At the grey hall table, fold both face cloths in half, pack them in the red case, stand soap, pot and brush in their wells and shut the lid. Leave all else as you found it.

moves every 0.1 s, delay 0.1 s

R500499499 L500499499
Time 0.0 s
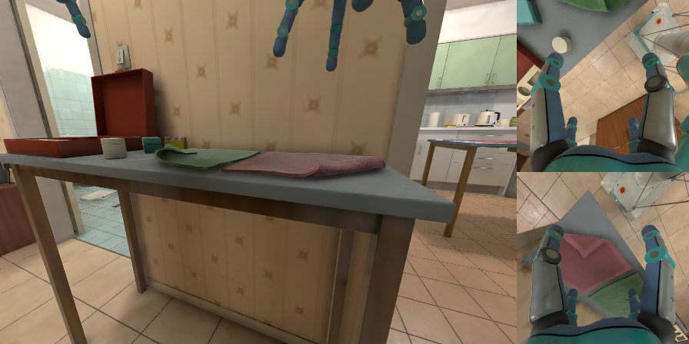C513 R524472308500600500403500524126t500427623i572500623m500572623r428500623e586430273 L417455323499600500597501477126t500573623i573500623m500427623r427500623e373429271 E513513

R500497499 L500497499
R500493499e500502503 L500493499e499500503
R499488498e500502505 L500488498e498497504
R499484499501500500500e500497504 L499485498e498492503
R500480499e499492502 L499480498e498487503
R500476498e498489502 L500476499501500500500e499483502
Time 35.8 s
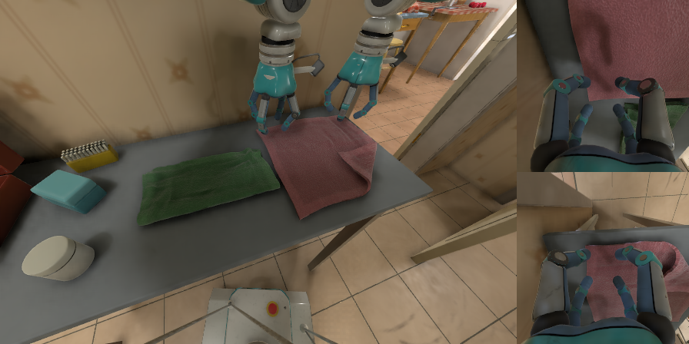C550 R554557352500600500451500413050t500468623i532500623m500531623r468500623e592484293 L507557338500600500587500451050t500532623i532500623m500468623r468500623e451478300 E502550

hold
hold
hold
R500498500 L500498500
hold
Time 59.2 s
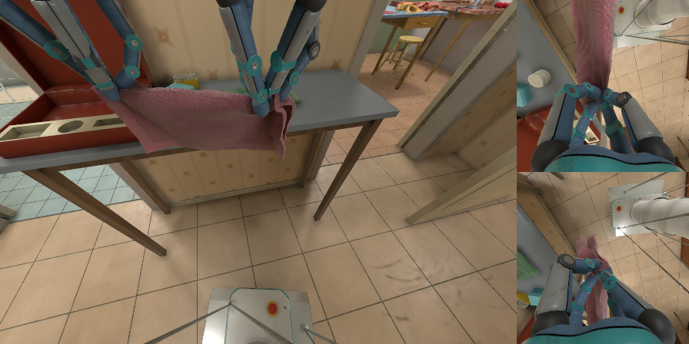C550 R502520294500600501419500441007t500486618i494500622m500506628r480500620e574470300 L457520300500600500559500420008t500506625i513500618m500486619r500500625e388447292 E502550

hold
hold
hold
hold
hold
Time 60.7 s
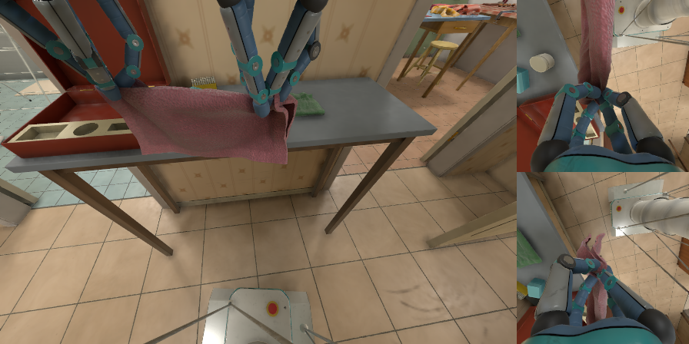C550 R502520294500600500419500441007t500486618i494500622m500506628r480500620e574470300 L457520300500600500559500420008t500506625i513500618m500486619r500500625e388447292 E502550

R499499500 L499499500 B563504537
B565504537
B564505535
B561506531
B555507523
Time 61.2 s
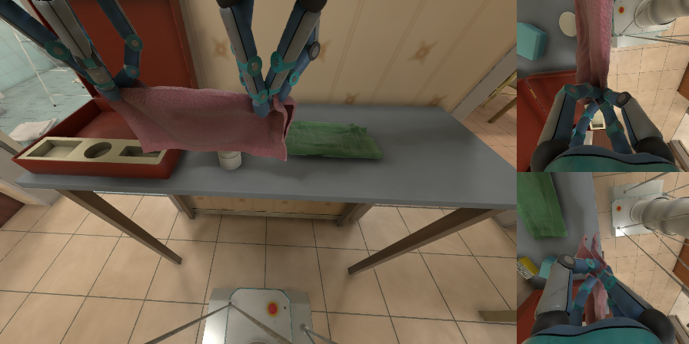C550 R502520294500600500419500441007t500486618i494500622m500506628r480500620e573470304 L457520300500600500559500420008t500506625i513500618m500486619r500500625e387447292 E502550

B547508513
B538509505
B527509497
B515510489
hold
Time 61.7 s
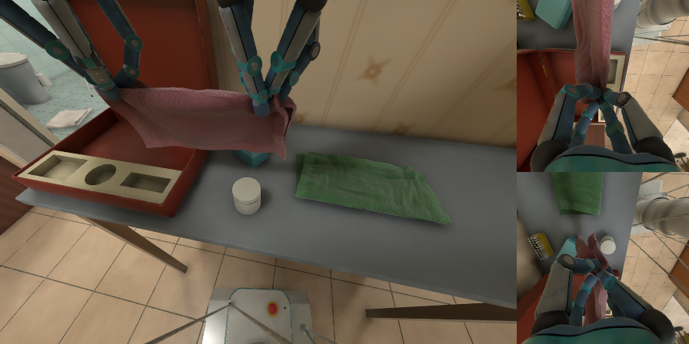C550 R502520293500600500419500441007t500486618i494500622m500506628r480500620e574469298 L457520300500600500559500420008t500506625i513500618m500486619r500500625e388447290 E502550

hold
hold
hold
hold
hold
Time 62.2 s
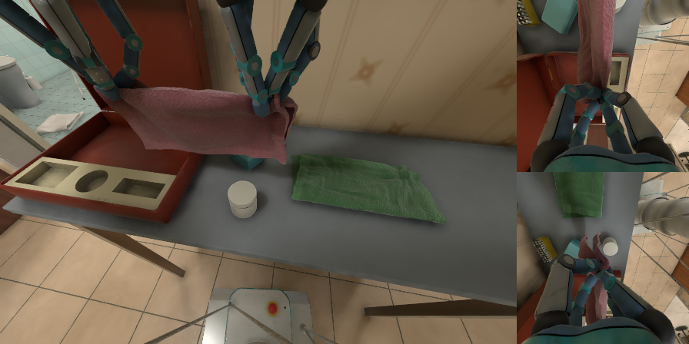C550 R502520294500600500419500441007t500486618i494500622m500506628r480500620e574469299 L457520300500600500559500419008t500506625i513500618m500486619r500500625e388447291 E502550

hold
hold
hold
B500500500
hold
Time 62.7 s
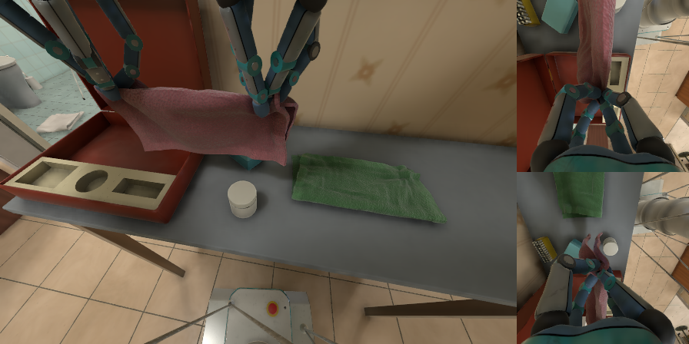C550 R502520294500600500419500441007t500486618i494500622m500506628r480500620e574469299 L457520300500600500559500420008t500506625i513500618m500486619r500500625e388447291 E502550

hold
R493499502504500502500 L493499503504500501500
R485499507508501505500 L485499508508501502500
R475498510512502507500 L475498511511502503500
R468498514514502509500 L468498516513502503500
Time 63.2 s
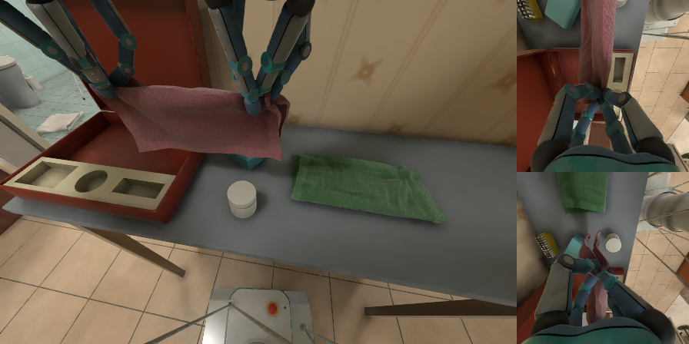C550 R500520295498600504419500442007t500486618i494500622m500506628r480500620e572469299 L455520301499600504559504419008t500506625i513500618m500486619r500500625e386446289 E502550

R462498519514502510500 L462499521513501504500
R458498524513502509500 L457500525512501504500
R456499527511502508500 L455499528511501503500
R456499528509502507500 L455498529509501503500
R457499530507501506500 L457499530506501503500e482498478
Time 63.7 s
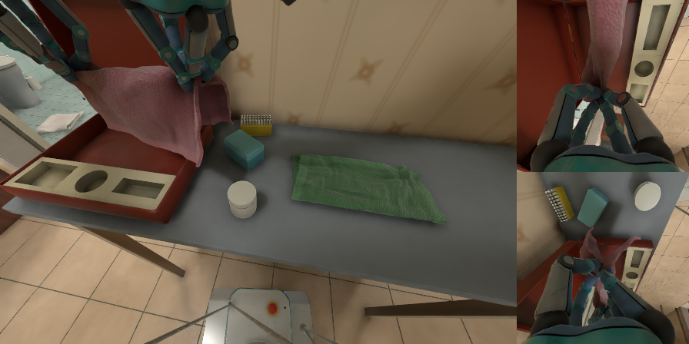C550 R478520307482594529416501445007t500486618i493500622m500506628r480500620e560470299 L434520315493596528556527421008t500506625i513500618m500485619r500500625e372445277 E502550

R460501531505501505500 L459501531505501502500e488499483
R467505530504501504500 L466505530504501502500e492501490
R475510528504501503500 L474510528503500502500
R486516526 L486515526
R496520524501500502500 L495520523
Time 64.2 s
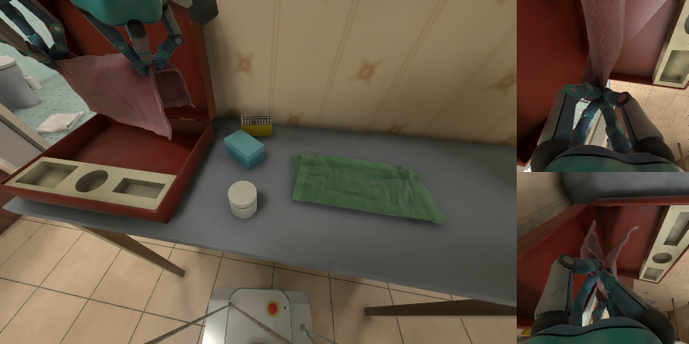C550 R460522322475589537415499447007t500486617i493500622m500506628r479500621e544471295 L415522330490593535553535423008t500506625i513500619m500485619r500500625e367446270 E502550

R501524520 L500524519
R503526514499499501500 L502525513500500500500
R500524498496498501500 L500523498497499501500
R498521483493498501500 L497521483493499501500
R497519475492497501500 L496519475492498502500
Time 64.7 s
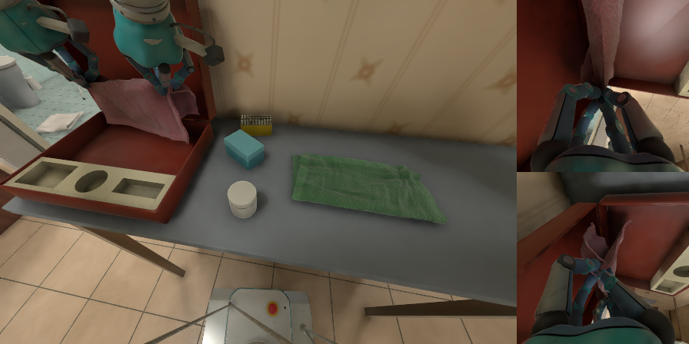C550 R458534333473589537416497446007t500486617i493500622m500506628r479500621e541479293 L413534340489593535553535423008t500506625i513500618m500485619r500500625e371453277 E502550

R496520474491497501500 L496520474491498502500
R496521475491497502500 L496521475491498502500
R496521475491497502500 L496521476491499501500
R497521475491496502500 L496521476490499501500
R497520476491496501500 L496521476490498502500e503507504
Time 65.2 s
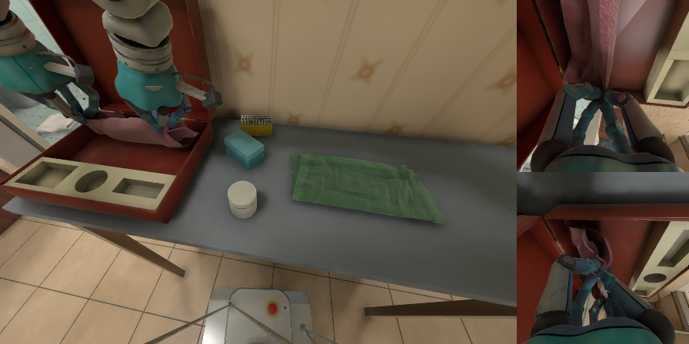C550 R455546320469593521419486443007t500486617i493500622m500506628r480500620e541487290 L411546327485597519555524420008t500506625i513500618m500486619r500500625e370458277 E502550

R497518479492497501500 L496519478492498502500
R497515483494498501500i467500468m500454462 L497515483493499501500t500471478i478500485m500523484r540500463
R499507490496499501500t500507497i480500482m500466475r525500487 L498508489t500478484i484500491m500518490r528500478
R500500496t500497503i502500496m500487489r509500498 L499500496t500500496i496500500m500505499r507500491
Rt500490505i528500502m500513495r497500502 L500497499t500512499i506500505m500496504r483500498
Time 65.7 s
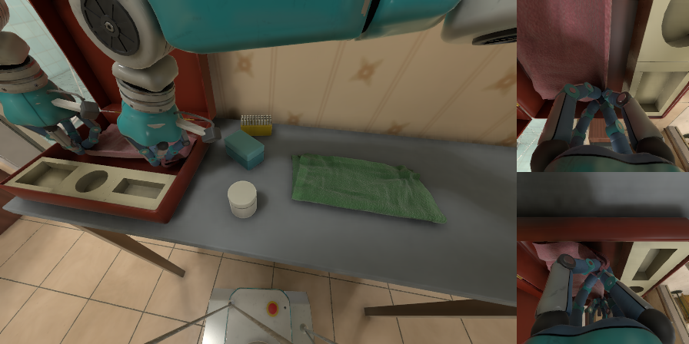C550 R454557309466594506422476442007t500486617i494500622m500506628r480500620e540494287 L409557316483599503556512418008t500507625i513500618m500486619r500500625e371461279 E502550

Rt500489505i532500501m500513495r494500504 Lt500515499i508500505m500494504r479500497
Rt500491503i533500500m500516497r493500503 Lt500510499i508500504m500495503r477500497
Rt500497501i517500500r496500501 Li504500501r486500499
Ri507500500m500507500r499500500 Lm500499500r496500501
Ri505500502
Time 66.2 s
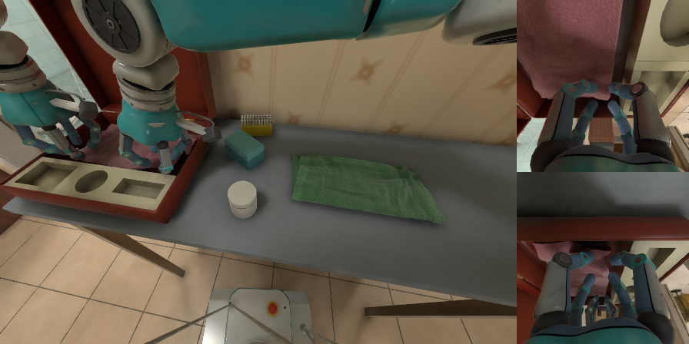C550 R454556309466594506422476442035t500474623i522500621m500522623r475500623e540494287 L409556316483598503556512418028t500520623i520500623m500480623r479500621e371461278 E502550

hold
R500497498i505500502 L500497500
R500488499i505500502 L500488500r501500500
R501478501e504487507 L501477501
R504473502i500500501 L505472500
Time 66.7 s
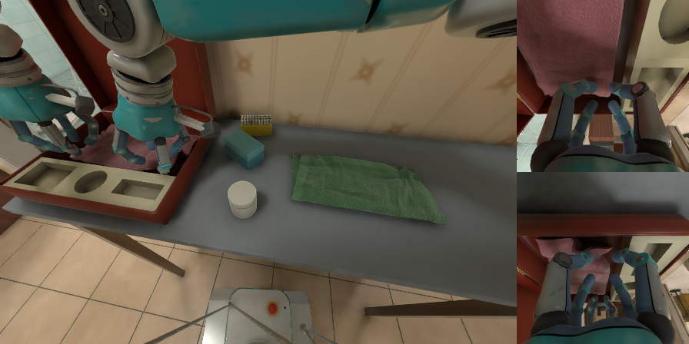C550 R454553308466594505422476442037t500475623i527500623m500525623r474500623e541493288 L409553316483598503556513418028t500520623i521500623m500479623r479500623e371460278 E502550

R509473500t500496500i503500500m500505500r496500500 L509473499t500505500i505500500m500495500r495500500
R520476496t500494500i504500499m500507500r494500500 L520476496t500511500i511500500m500489500r489500500
R532478492 L532478493
R543482489 L543481489
R549485487500500499500 L549485486e524496523
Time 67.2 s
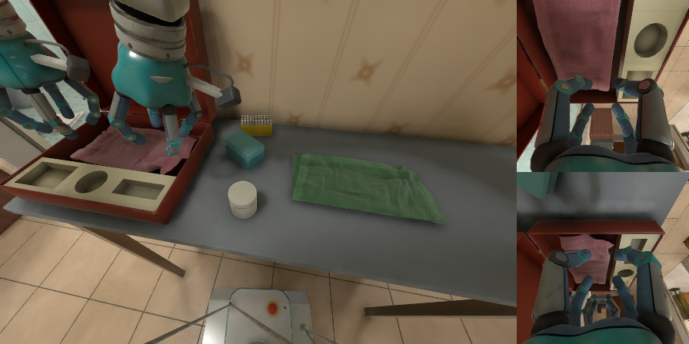C550 R464541307466594506422476442048t500469623i531500623m500531623r469500623e551487294 L420541314483598504556513418047t500530623i530500623m500470623r470500623e372455279 E502550

R552490486500500497500 L552490486500500499500
R552494486500500496500 L553493486500500498500
R553497486500500496500 L552497487500500498500
R553499486499500495500 L552499488500500497500
R553502487499500494500 L552501488500500497500
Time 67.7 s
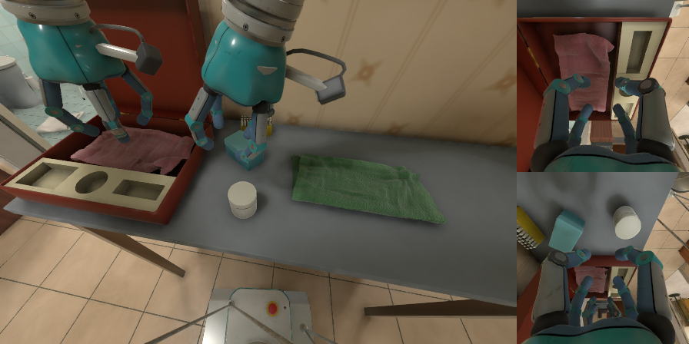C550 R490538300471595507421480442050t500469623i532500623m500532623r469500623e578486296 L445537308485599504556512418050t500531623i531500623m500469623r469500623e388456292 E502550

R553503488500500493500 L552502487500500497500
R553503487500500493500 L552503487501500497500e543510517
R552502487500500494500e541489487 L553503487501500496500e544508514
R553502487499500494500 L553502488500501496500
R553502488499500494500 L552502488500501497500
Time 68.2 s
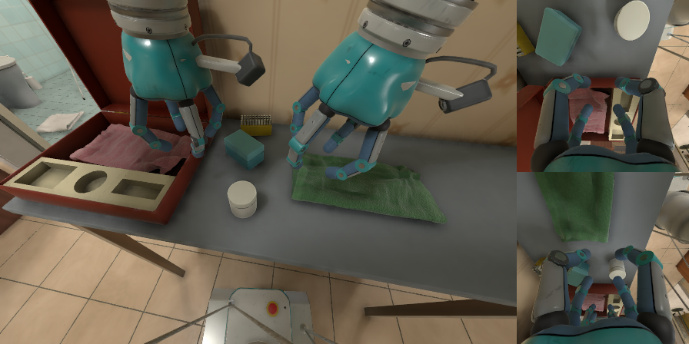C550 R522539293482598506419489443050t500469623i532500623m500532623r469500623e601482290 L476539301491600504557508418050t500531623i532500623m500469623r468500623e410461302 E502550

R553503488500500493500 L551503487501500497500
R553503488500500493500 L552502488501500496500
R552503487500501494500 L552502488501500496500
R552503488500501494500 L551503488500500497500
R549508489500500494500 L547508488500500497500
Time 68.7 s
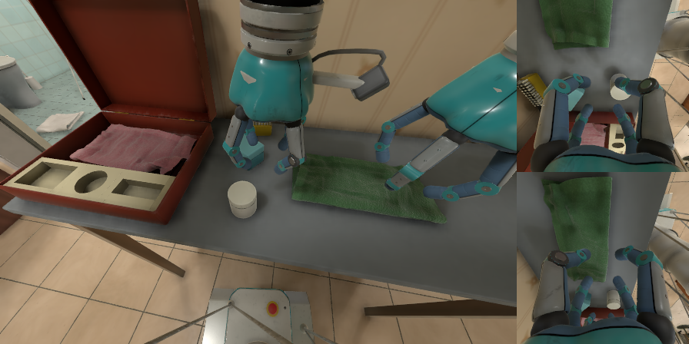C550 R548541287493600506418497443050t500469623i532500623m500532623r469500623e623475277 L502541296497600505557506418050t500531623i532500623m500469623r468500623e435467304 E502550

R542515490500500495500 L541515490501501497500
R529522492500500496500 L529522493
R517527495 L517527496
R508527498 L507527498500500499500
R502523499 L502523499
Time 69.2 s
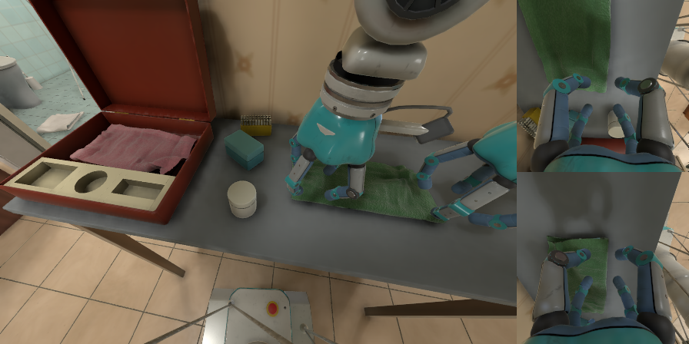C550 R568552283500600505418503443050t500469623i532500623m500532623r469500623e634474263 L521552291500600505557504418050t500531623i532500623m500469623r468500623e453475300 E502550

R500513500 L500513499
hold
hold
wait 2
R500500499 L500500500
R499505500 L500506501
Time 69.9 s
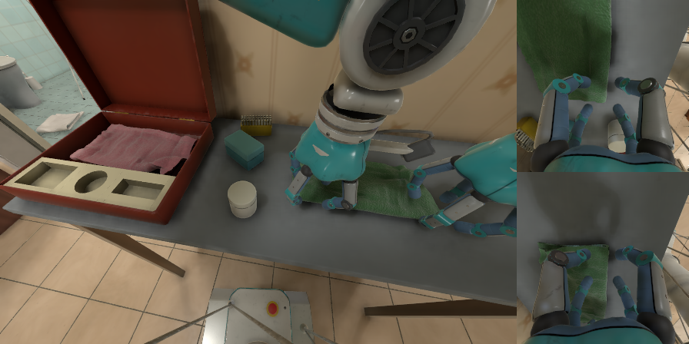C550 R568557283501600506418504443050t500469623i532500623m500532623r469500623e633478263 L521557291501600505557504418050t500531623i532500623m500469623r468500623e454479299 E502550

R499510500 L500511502
R500512501 L500512502
R500510501 L501510501
R499506500 L501507499
R499503499 L500504499
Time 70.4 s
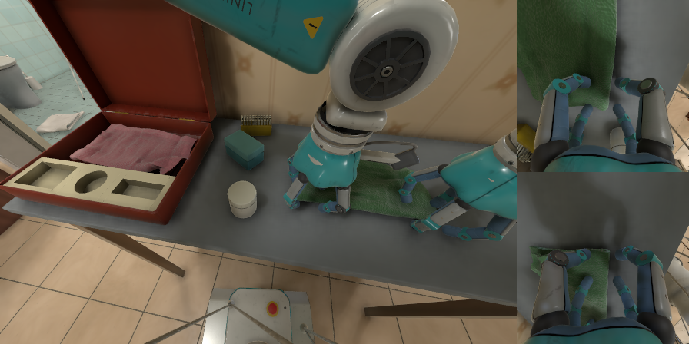C550 R568563283501600505418504443050t500469623i532500623m500532623r469500623e632481263 L522562292501600505557504418050t500531623i531500623m500469623r468500623e455482297 E502550

R500502499 L500502499
Rr499500500
hold
Li501500501
Rt500499500 Li502500501
R500501499499500500500
Rr498500501
Lm500499501
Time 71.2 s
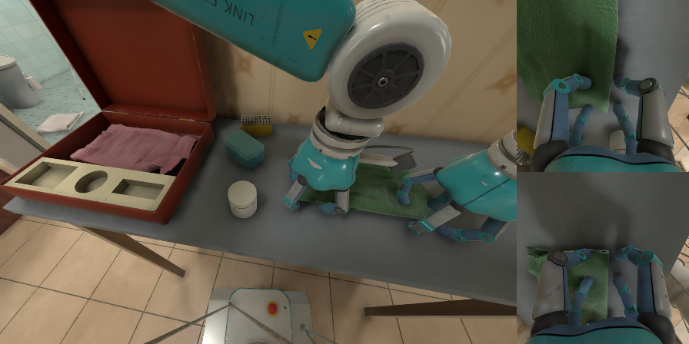C550 R568564283501600506418504443050t500468623i532500623m500532623r469500623e632482263 L522563292501600506557504418050t500531623i531500623m500468623r468500623e455483297 E502550

Rt500503500i496500500m500496500r502500501 Lt500497501i497500501m500503501r504500501
Rt500504500m500495500r504500500 Lt500496500i496500500m500504500r504500500
Ri496500500m500495500r504500500 Lt500496500i496500500m500505500r505500500
Rt500505500i496500500m500495500r505500500 Lt500495500i495500500m500506500r506500500
Rt500505500i496500500m500495500 L499502499r505500500
Rt500505500i496500500m500495500r505500500 Lt500495500i495500500m500506500r505500500
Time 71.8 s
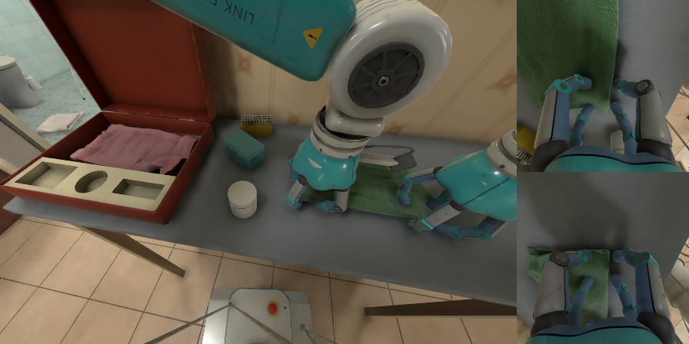C550 R568564284501600506418504443042t500470624i527500623m500526623r470500623e632482263 L522563292501600506557504418043t500526623i530500623m500470624r474500623e455483297 E502550

Rt500500499i496500500m500495500r506500499 Lt500495500i499500500m500501499r506500500
Rt500500499i496500500m500495500 Lt500495500r505500500
Ri496500500m500495500r501500499 Lt500495500r506500500
Ri496500500m500495500 Lt500495500r506500500
Ri496500500m500495500r501500500 Lt500495500m500500501r506500500
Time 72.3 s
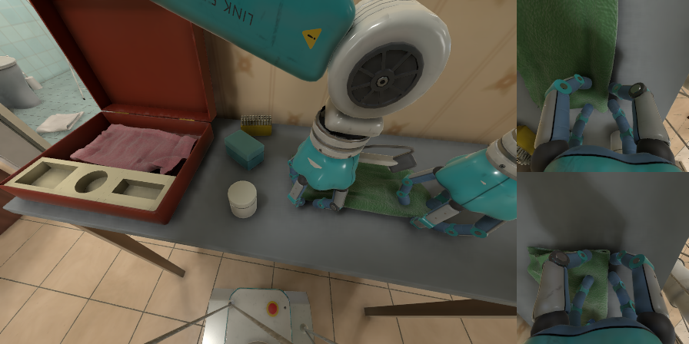C550 R568564284501600506418504443035t500470623i521500623m500519623r470500623e632482263 L522563292501600506557504418035t500518623i530500623m500470623r482500624e455483297 E502550

Ri495500500m500495500r500500501 Lt500495500r506500500
Ri495500500m500495500 Lt500495500r506500499
Ri495500500m500494500 Lt500495500r506500499
Ri495500500m500494500 Lt500495500r506500500
Ri495500500m500494500 Lt500495500r505500500
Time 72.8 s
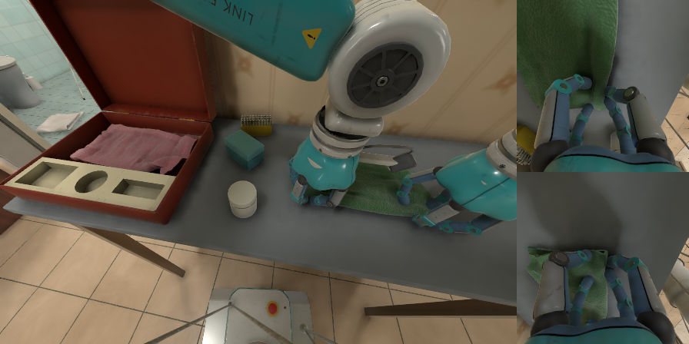C550 R568564284501600506418504443028t500470623i515500623m500512624r470500623e632482263 L522563292501600506557504418028t500511623i530500623m500470623r490500623e455483297 E502550

Ri495500500m500494499 Lt500495500r506500500
Ri495500500m500493499 Lt500494500r508500501
Ri494500500m500492501 Lt500494500r508500501
Ri494500499m500493501 Lt500493499r509500499
Ri493500499m500492499 Lt500493496i492500498m500509498r513500495
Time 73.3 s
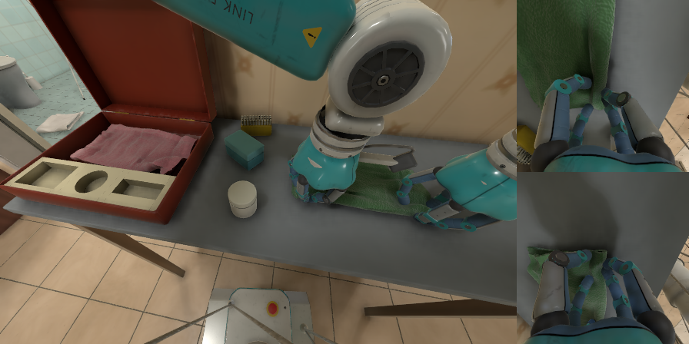C550 R568563284501600506418504443022t500470623i509500624m500506626r470500623e632482263 L522563292501600506557504418023t500506625i530500623m500470624r494500627e455483298 E502550

Ri491500501 Lt500482488i476500491m500524490r530500482
Ri491500500 Lt500473479i465500481m500536480r543500466
Rt500505499i485500495m500490495r508500498 Lt500472477i468500479m500533479r546500460
Rt500515495i475500480m500473483r523500491 Lt500472478i477500485m500524485r546500460
Rt500524489i463500465m500460468r535500481
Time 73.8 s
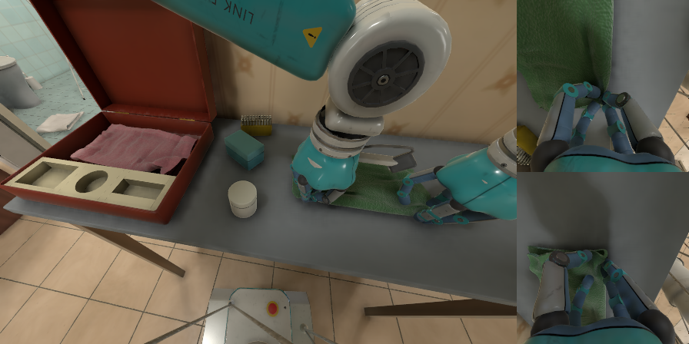C550 R568563283501600506418504443019t500472623i506500628m500504627r473500623e632482263 L522563292501600505557504418004t500503623i514500618m500486618r496500627e455483298 E502550

Rt500524487i455500460m500455461r533500478
Rt500516491i453500462r525500483
R501501500t500515492r525500484 L500502500
R501499499i452500460 L500499500
R501496499i452500459 L500495500
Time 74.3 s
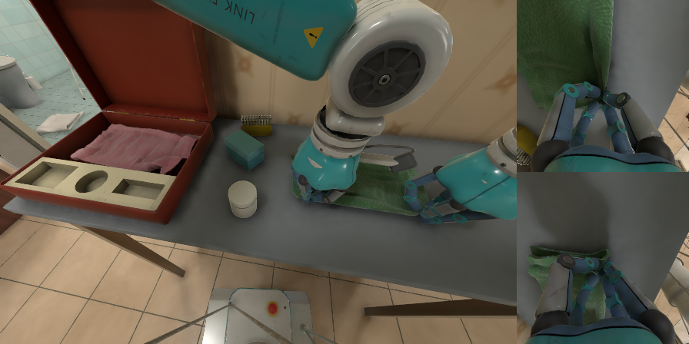C550 R568563283501600505418503443001t500484619i506500628m500499625r486500619e632482264 L522563292501600505557504418004t500503624i514500618m500486618r496500627e455483297 E502550

R500488499t500515491i452500458 L500488500r546500459
R499481500 L501482499
R500479500 L501479499
R500481499 L500481499
R500488499 L499488500
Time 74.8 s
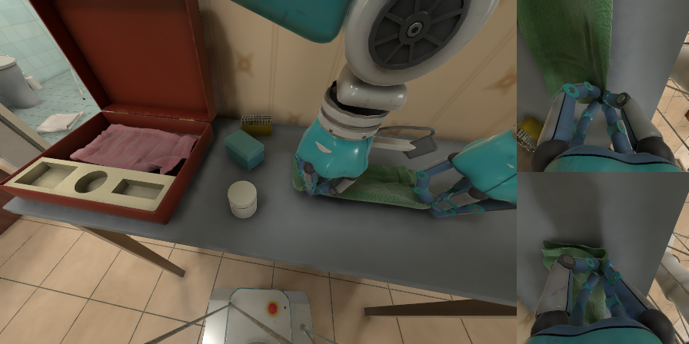C550 R568556283501600505418504443001t500484619i506500628m500499625r486500619e633478264 L522556292501600505557504418004t500503624i514500618m500486618r496500627e455479298 E502550

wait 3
L500499499
hold
hold
R499487501 L499487502
R497475504499501500500 L497475504499501500500
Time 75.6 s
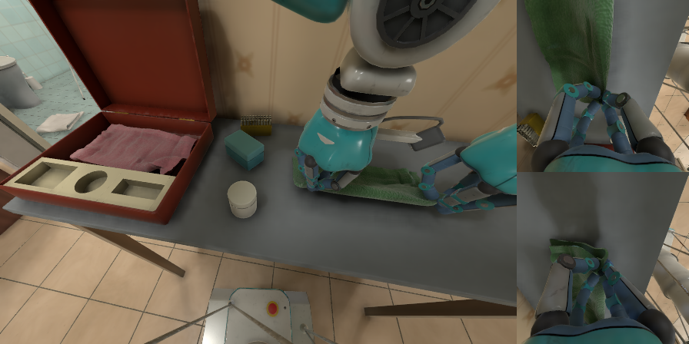C550 R567554283501600505418503443001t500484619i506500628m500499625r486500619e633476264 L522554292501600505557504418004t500503624i514500618m500486618r496500627e454477299 E502550

R495466506498501500500 L496466506498501500500
R494462507498501500500 L494462507498501500500
R491461507498502500500 L491460508498501501500
R486462506498502500500 L487462508498502501500
R477465506 L479466508498502500500
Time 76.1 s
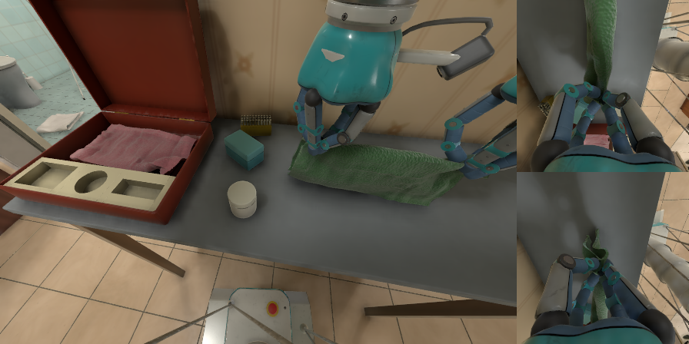C550 R564535287500600502416501446001t500484619i506500628m500499625r486500619e632467267 L519535296500600502555502416004t500503624i514500618m500486618r496500627e449467302 E502550

R470470505499502500500 L470470507499502500500
R462477504 L462477507499502500500
R456484503499502500500 L457484506499502500500
R452489502499502500500 L454489505
R452492501500502500500e456502531 L453492504500502501500
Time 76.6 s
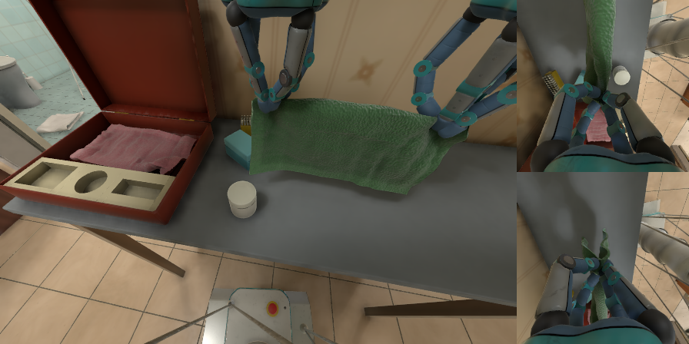C550 R545523290501600500414501448001t500484619i506500628m500499625r486500619e618464282 L500523300501600500552500414004t500503624i514500618m500486618r496500627e431458304 E502550

R454493500500502500500e455499527 L455493503
R458494500500502500500 L458494503500502500500
R466495500 L466496503
R475495500 L476495503500501500500
R488498499 L488497500
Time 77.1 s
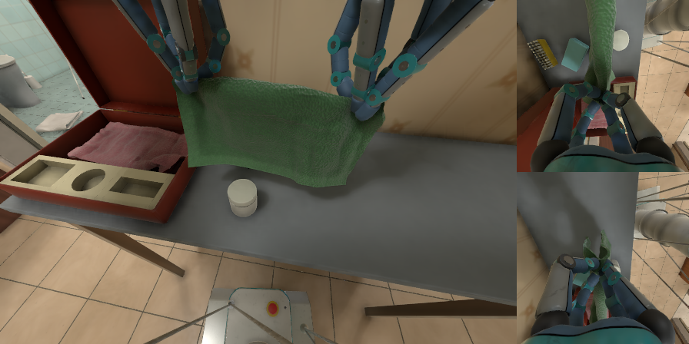C550 R523518291501600500413501451001t500484619i506500628m500499625r486500619e596462295 L478519302500600500549500413004t500503624i514500618m500486618r496500627e408455301 E502550

hold
hold
hold
L500499499
B500500503
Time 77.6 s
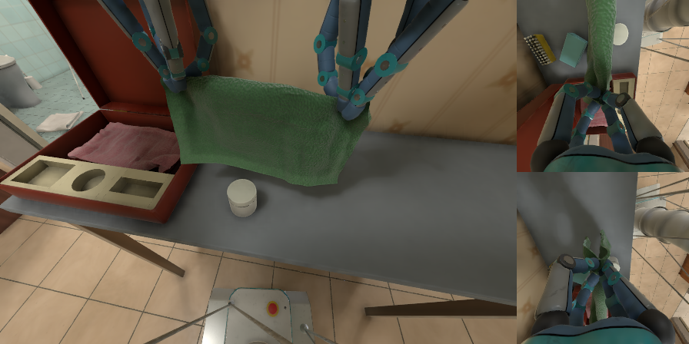C550 R521519291501600500413501451001t500484619i506500628m500498625r486500619e592463296 L476519302500600500549500413004t500503624i514500618m500486618r496500627e405454300 E502550

B500500515
B500500532
B500501541
R498499499 B500502534
L500499500 B500504518
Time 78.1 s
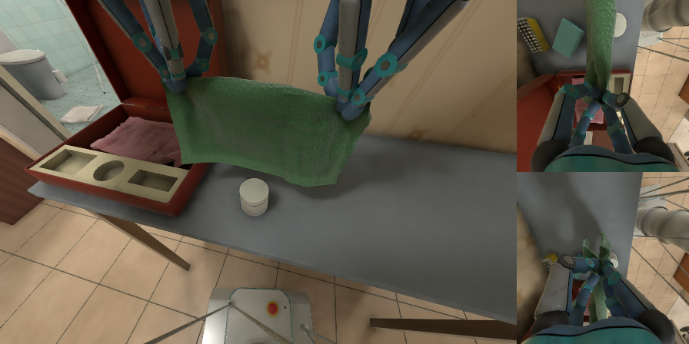C550 R521519291501600500413501451001t500484619i506500628m500499625r486500619e593463295 L476519302500600500549500413003t500503624i514500618m500486618r496500627e406455302 E502550

R501499500
hold
hold
hold
hold
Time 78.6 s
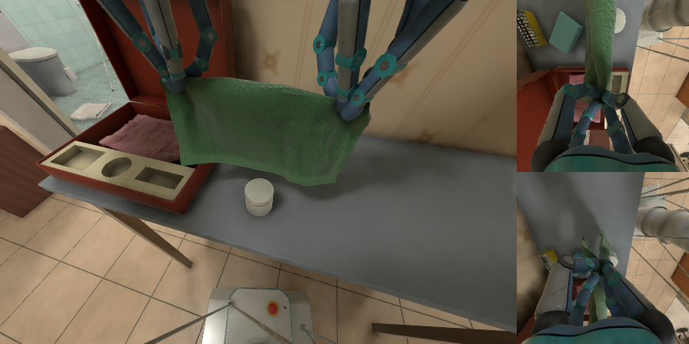C550 R521519291501600500413501451001t500485619i506500628m500499625r486500619e592463296 L476518302500600500549500413003t500503624i514500618m500487618r496500627e405454300 E502550

hold
hold
B500500500
R497499500501500500500 L497499500501500500500
R487498504505500502500 L487498504504500501500
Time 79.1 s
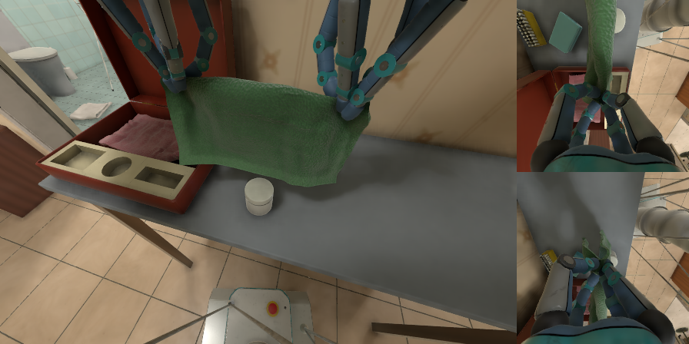C550 R520519291501600500413501451001t500484619i506500628m500499625r486500619e592463296 L476519302500600500549500413003t500503624i514500618m500487618r496500627e405454300 E502550

R475498509509501504500 L474498510508501501500
R463499515512502506500 L462499516511501501500t500472478
R456499518513502507500 L455499520513501502500
R453499522513502507500 L454499524512501502500
R454498525513502507500 L454499526511501502500
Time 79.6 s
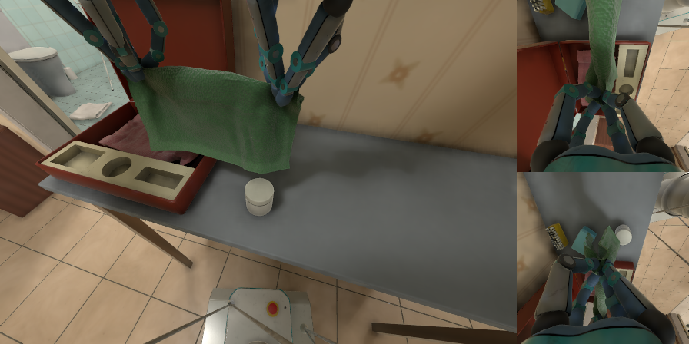C550 R503519299492598519412502453001t500484619i506500628m500499625r486500619e581463299 L459518311498598518548517414004t500503624i514500619m500486618r496500627e392452294 E502550

R456499528511502507500r525500483 L455499529510501502500i477500484
R457499530510501506500 L457498531509501502500
R458499533508501505500 L458498533507501502500
R461499534506501505500 L460499534506500502500e483496483
R466502534506501505500 L465503534505500502500
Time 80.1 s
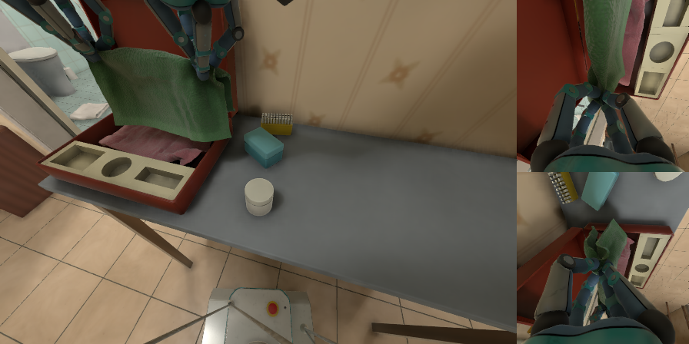C550 R479519316483592536410500456000t500484619i506500628m500498625r486500619e562464300 L435518328495594533545531417004t500503624i514500619m500486618r496500627e375451282 E502550

R474506533505501504500 L474506533504501501500
R485512530 L484512529
R494517527502500501500 L493516526502500501500
R501521524501500501500 L501520523
R504523517499500501500 L504522517499500501500
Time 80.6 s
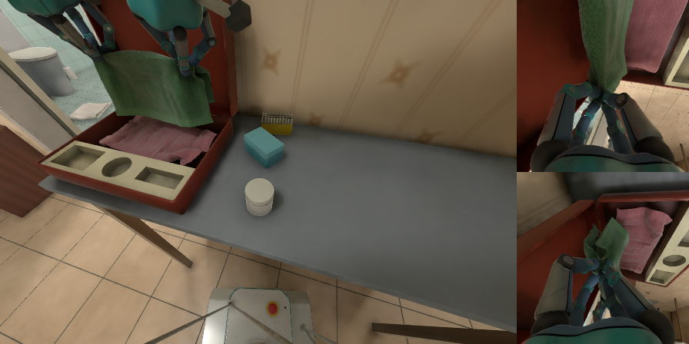C550 R469524331479589541410499457000t500484619i506500628m500498625r486500619e551469298 L425524343494593537544536418004t500503624i514500619m500486618r496500627e374454281 E502550

R501523500496498502500 L501523500496499501500
R496521484494497502500 L496522484494498502500
R494519476493497502500 L494520475492498502500
R494519474492497503500 L493519474491499502500
R494520475491497503500 L493520475491499503500
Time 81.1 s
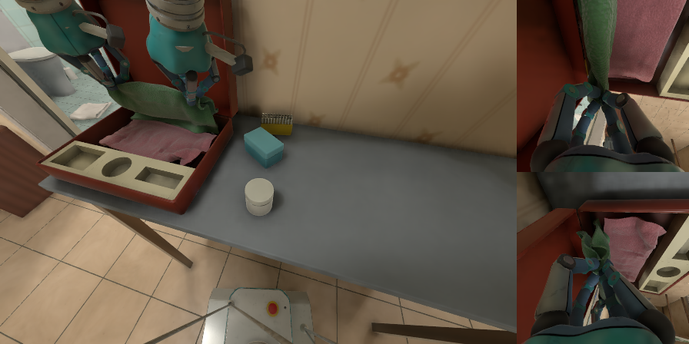C550 R468538329475591532412491454000t500485619i506500628m500498625r486500619e551477297 L424538341490596527545529416003t500503624i514500619m500487618r496500627e377460284 E502550

R493521475491497503500e498512497 L494521476491498503500
R493521475491497503500e498513496 L493521476490498503500
R494520476491496502500e499518494 L493520476490498503500
R495517479492497502500e498517494 L494518479492498502500
R496514483494498502500i455500464m500462465r524500484e499512496 L495514483493499502500t500473479i478500485r543500464
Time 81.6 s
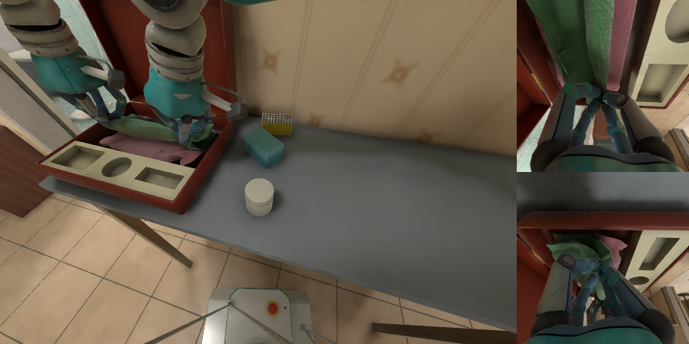C550 R464550315469594514415479451000t500485619i506500628m500498625r486500619e551486294 L421549328484598510547516413003t500503624i514500619m500487618r496500627e376465284 E502550

R498506491497499501500t500509496i466500476m500475480r516500491 L497506490t500483487i484500491m500515492r531500478
Rt500498502i489500490m500499494r501500501 Lt500505498i497500500m500503501r509500490
R500497499t500492504i516500497m500523499r491500504 Lt500514500i506500504m500494505r486500496
Rt500490505i518500496m500527499r490500504 Lt500513499i507500505m500493505r483500496
Rt500492503i518500497m500530498r490500503 Lt500515500i507500504m500493504r481500496
